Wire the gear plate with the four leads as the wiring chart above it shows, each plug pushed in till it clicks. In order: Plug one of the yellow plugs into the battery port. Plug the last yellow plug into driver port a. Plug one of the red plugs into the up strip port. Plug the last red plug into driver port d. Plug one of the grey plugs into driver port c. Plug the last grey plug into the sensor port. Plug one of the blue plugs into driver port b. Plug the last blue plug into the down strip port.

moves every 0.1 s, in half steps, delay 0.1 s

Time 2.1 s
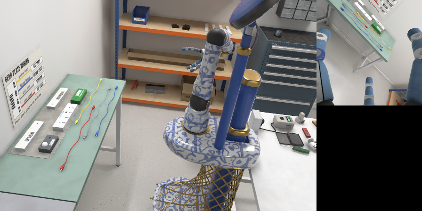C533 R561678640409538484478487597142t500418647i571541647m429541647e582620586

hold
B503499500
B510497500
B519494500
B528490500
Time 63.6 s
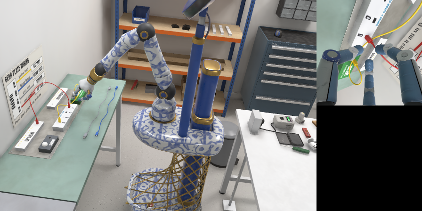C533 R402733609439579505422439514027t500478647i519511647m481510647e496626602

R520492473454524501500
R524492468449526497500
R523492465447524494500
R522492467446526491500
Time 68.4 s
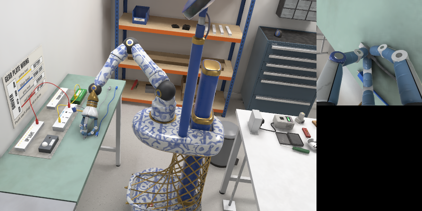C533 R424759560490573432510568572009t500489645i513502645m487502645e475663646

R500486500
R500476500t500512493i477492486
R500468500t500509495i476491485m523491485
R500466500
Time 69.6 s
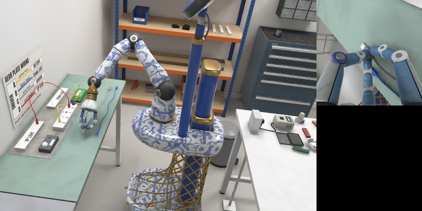C533 R423747561490573433510568573005t500494643i512503645m488503645e480655645

R491460518504492519500i472491480e531482511
R490464519508488532500i471491480e533482512
R488468521512484539500t500509495m529491481e537480510
R485470526517482543500e537480505
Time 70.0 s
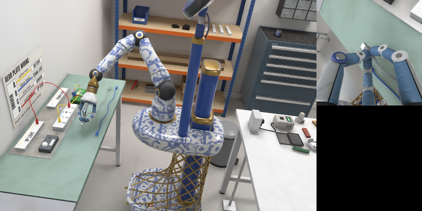C533 R421738565482574435492565576005t500494643i512503645m488503645e487650646

R483474529519480544500m529491480
R481478533522480543500
R480482534526480541500m529492480
R477484535528480538500
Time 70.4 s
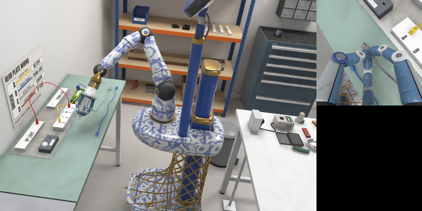C533 R417733572467575443462545581005t500494643i512503645m488503645e495646647

R477486535531482537500t500508495i470492479
R477490535532480535500m530492480
R477490535534480532500t500508496m530492479
R472490534538480530500i471492480m529492480
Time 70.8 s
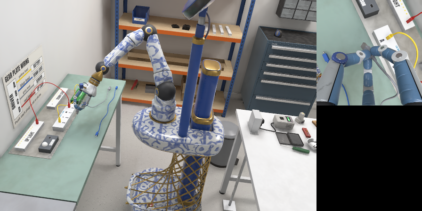C533 R411730580454576454441513580005t500494643i512504645m488503645e500640644

R472490532539480528500t500507496
R471490533541480525500i470492479m530492479
R471492533542480523500
R468494529543478519500t500506496
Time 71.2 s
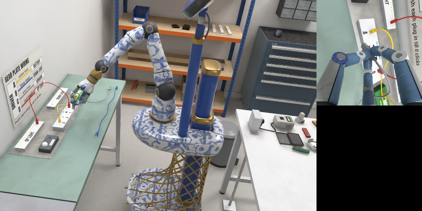C533 R404728588445577469430477568005t500494643i512504645m488503645e501634635

R467496528545478515500t500506497m530493480
R464500529546478514500
R465504527547478509500m530493479
R467512524546480507500t500506497
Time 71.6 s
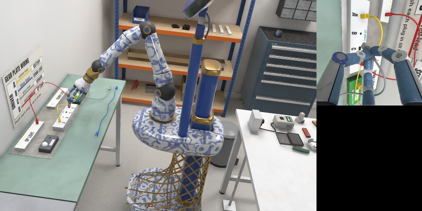C533 R396728595440578486424448538005t500494643i512504645m488504645e496629620

R472520520545480504500e465496429
R480526513542482502500t500505497e467502435
R484528509533486500500e469504439
R488534504520492499500t500505498e468508440
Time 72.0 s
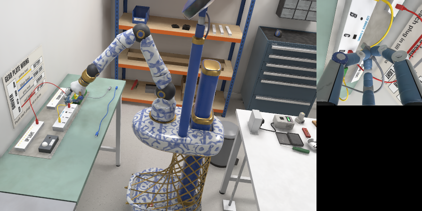C533 R391733598439579500422439513005t500494643i512504645m488504645e490629610

R492538502508498498500i470493479e468512440
R497526501t500504498m531493479e482508459
Re495502482
hold
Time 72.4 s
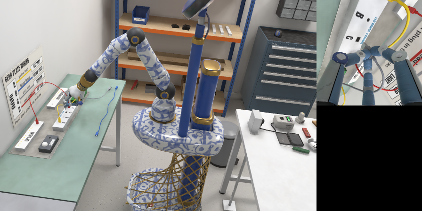C533 R389739599439579503421439507005t500494644i512504645m488504645e484631599

hold
Ri469493478
R500500500t500503498
Rm531493478
R500502500t500504498i467491475m533492475
